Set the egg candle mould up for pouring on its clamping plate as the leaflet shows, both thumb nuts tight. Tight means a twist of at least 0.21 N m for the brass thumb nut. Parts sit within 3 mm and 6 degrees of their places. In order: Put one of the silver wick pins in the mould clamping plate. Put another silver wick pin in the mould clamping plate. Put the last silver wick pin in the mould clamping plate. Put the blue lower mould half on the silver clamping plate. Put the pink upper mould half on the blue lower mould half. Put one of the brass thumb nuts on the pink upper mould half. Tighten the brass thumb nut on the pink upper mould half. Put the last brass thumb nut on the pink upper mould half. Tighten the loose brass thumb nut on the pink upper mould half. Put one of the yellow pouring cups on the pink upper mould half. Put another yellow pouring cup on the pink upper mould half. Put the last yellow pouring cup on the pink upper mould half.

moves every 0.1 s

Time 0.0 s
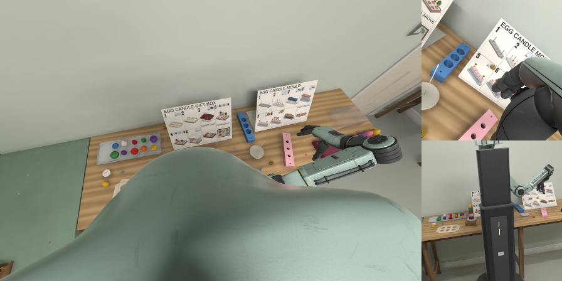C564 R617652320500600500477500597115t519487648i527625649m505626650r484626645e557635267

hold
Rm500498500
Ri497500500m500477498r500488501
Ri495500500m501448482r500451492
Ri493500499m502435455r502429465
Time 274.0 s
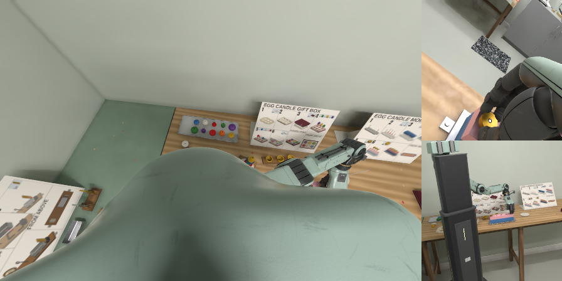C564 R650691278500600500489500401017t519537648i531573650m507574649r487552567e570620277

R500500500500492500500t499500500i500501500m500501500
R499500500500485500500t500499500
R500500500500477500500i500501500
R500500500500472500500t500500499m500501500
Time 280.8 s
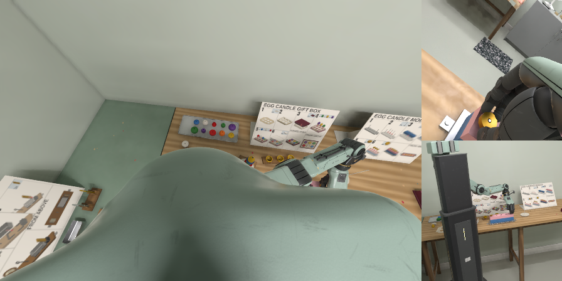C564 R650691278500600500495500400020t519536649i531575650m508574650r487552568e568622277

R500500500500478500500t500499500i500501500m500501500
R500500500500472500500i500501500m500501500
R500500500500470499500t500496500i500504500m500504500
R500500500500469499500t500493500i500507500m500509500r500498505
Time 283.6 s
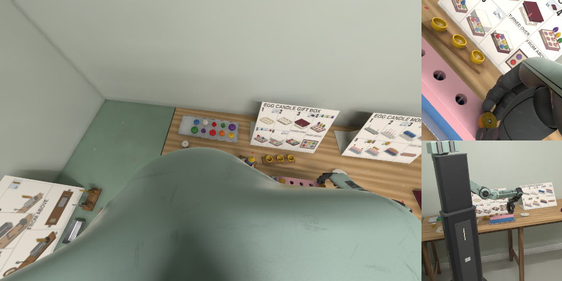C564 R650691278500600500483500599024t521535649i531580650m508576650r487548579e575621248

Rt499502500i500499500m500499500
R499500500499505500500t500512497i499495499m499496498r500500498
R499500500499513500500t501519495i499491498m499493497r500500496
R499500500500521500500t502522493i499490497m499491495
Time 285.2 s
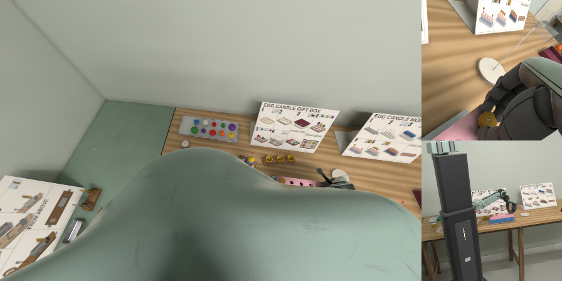C564 R650691278499600500597501524017t519538648i531575649m508573649r487552568e538649253

R501500502499532499500
R501500502499532499500
R501499502500531500500
R501500501500532500500
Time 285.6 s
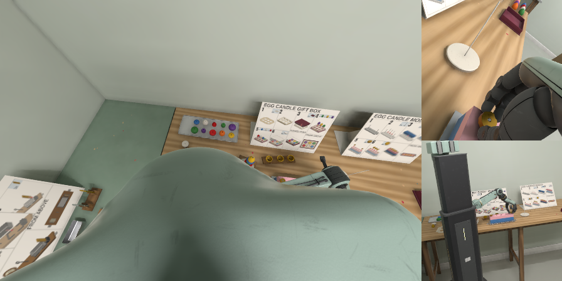C564 R650691278499600501597501476017t519538648i531575649m508573649r487552568e538649258

R501500501499534500500
R501499501499535500500
R502500501499536500500
R502500501499537500500
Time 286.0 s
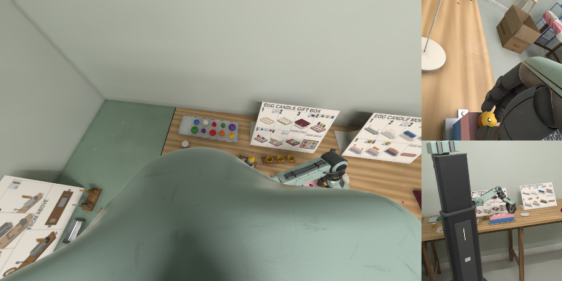C564 R650692278500600500572501430017t519538648i531575649m508573649r487552568e545644265

R501500501500538500500
R502500500500536500500
R502499500499532501500
R501500500499530501500
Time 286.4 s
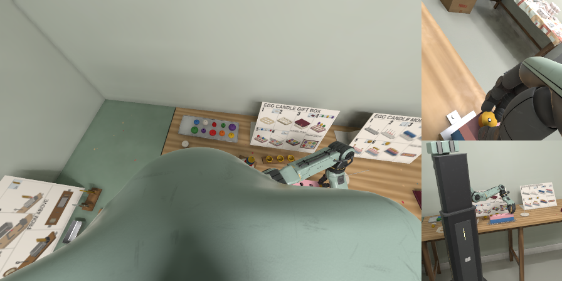C564 R650692278500600500527500404017t519538648i531575649m508573649r487552568e558633273

R501500500500528500500
R501500499500524500500
R501499499500518501500t505520494i498492498m500492497
R500499499500510501500
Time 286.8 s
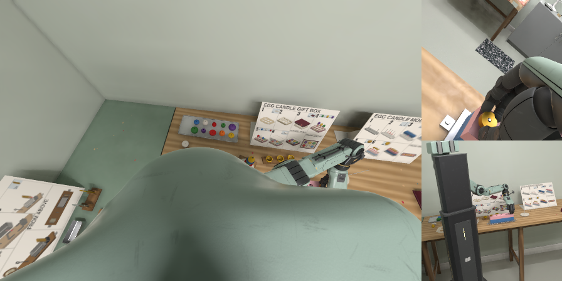C564 R650691278500600500492500400017t519538648i531575649m508573649r487552568e569621277

hold
hold
R501500499500499500500t503517495i498493498m500493497
R501500499500497500500t501507498i499497499m500497499
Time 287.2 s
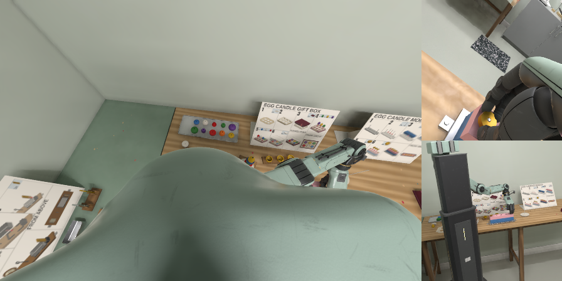C564 R650691278499600500490500401017t520538648i530576649m508573649r487552568e570619277

R501500499500492499500t499500500i501500500m500501500
R501500499500485499500t500499500i500501500
R501500500500478500500i500501500m500501500
R501500500500473500500t500500499i500501500m500501500
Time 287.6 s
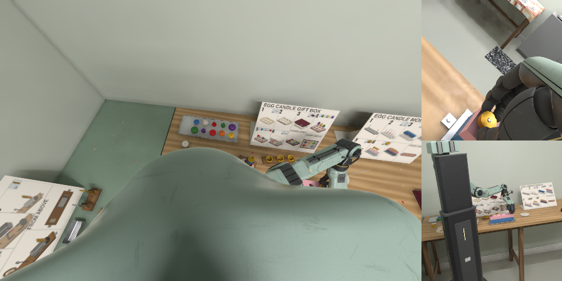C564 R650691278499600500511500401021t520536649i531577649m508574649r487552568e563628275

R501500499500471499500t500499500i500503500m500503500
R501500500500468499500t500494500i500507500m500509500r500499502
R501500500500465499500t500492500m501510500r500498506
R500500499500463499500r500499506
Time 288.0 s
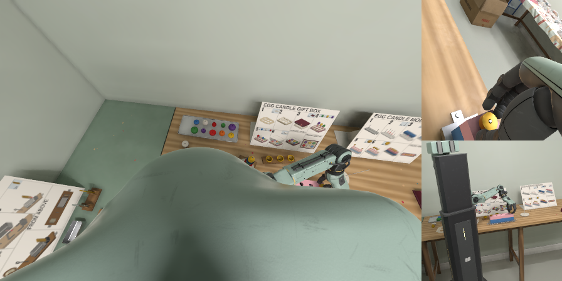C564 R650691278499600500557500418032t520531649i531583649m508582649r487551570e550640269

R499500500500463500500t500498500i500500501m500502500r500499507
R499500500501464500500r500499506
R500500500501466499500r500498505
R500500499501467499500
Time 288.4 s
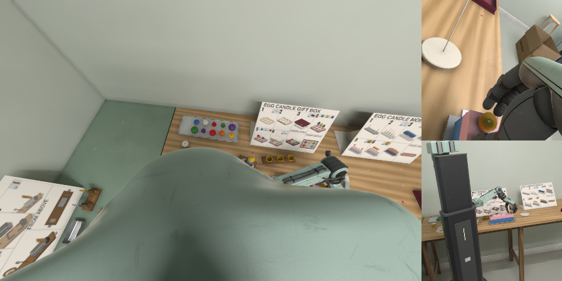C564 R650691278499600499592500460036t520529649i531583650m508584649r487549578e540648261

R500500500501468500500
R500500500501469500500
R500500500501469499500
R500501500501469500500
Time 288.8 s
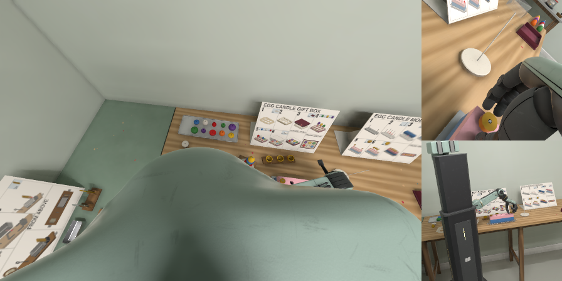C564 R650691278500600499600500507036t520529649i531583650m508584649r487548579e537650255

R500500499501469500500
R500500499501469500500
R500500500501469500500
R500500500501468501500i500499499
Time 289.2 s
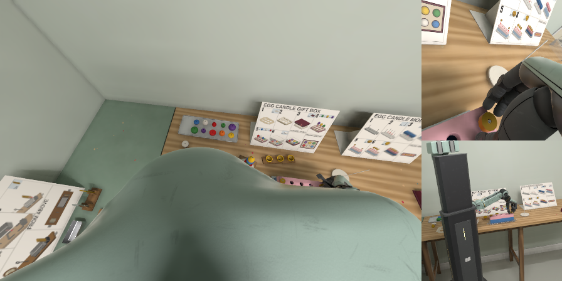C564 R650691278500600499585500553036t520529649i531583650m508584649r487548579e542648251

R500500500501467501500
R500500500501466501500
R500500499501465501500
R500500499501464501500t499502500i500499500m500498500
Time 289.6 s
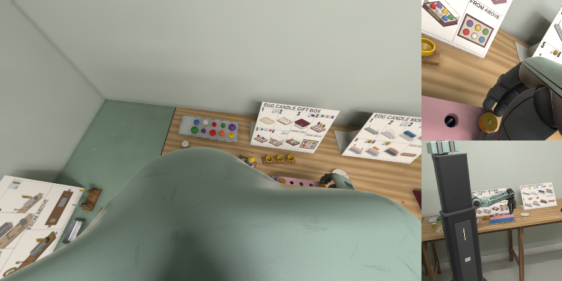C564 R650692278500600499547500588035t520529649i531583650m508584649r487548579e554640248

R501499500501467501500t499505500i500496500m500496500
R500499500501470501500
R500499500500471501500t500504500i500501500m500496500
R500499500500474501500t500499500m500496500
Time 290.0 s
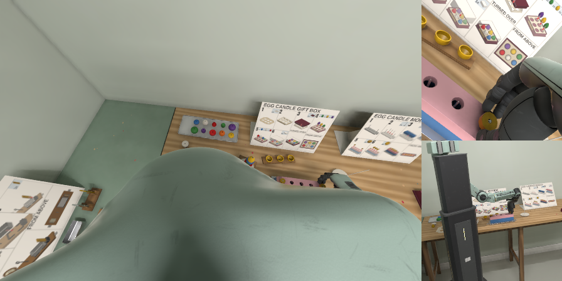C564 R650691278500600500500500600027t520533649i531579650m508580649r487548579e569627247

R500500500500479501500m500496500
R500500500500487500500m500496500
Rm500496500
R499500500500505500500i500501500m500496500
